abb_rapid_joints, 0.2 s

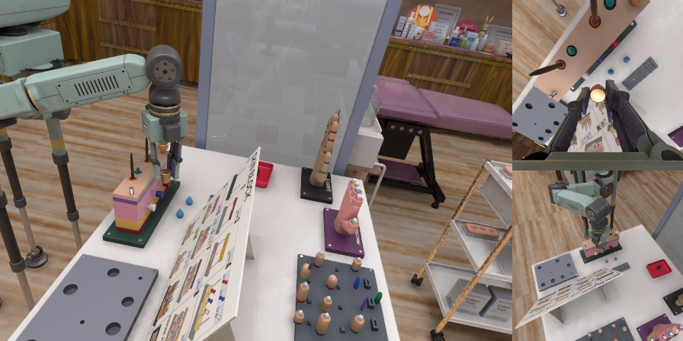R joints 71 108 -71 93 -70 106 -111, 686 -179 163, 0 0 -100, 66 75 1, 26. Torso joints 553. Camera 986 -801 622, -12 84 -53, 96 23 14
MoveAbsJ [70.9,108.0,-71.4,92.7,-70.1,106.5,-110.9], vmax, fine, tool0;
g_MoveTo 25.5;
Set_torso [553.4];

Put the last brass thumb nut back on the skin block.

MoveAbsJ [74.7,108.4,-69.9,92.3,-69.8,108.2,-139.4], vmax, fine, tool0;
g_MoveTo 22.4;
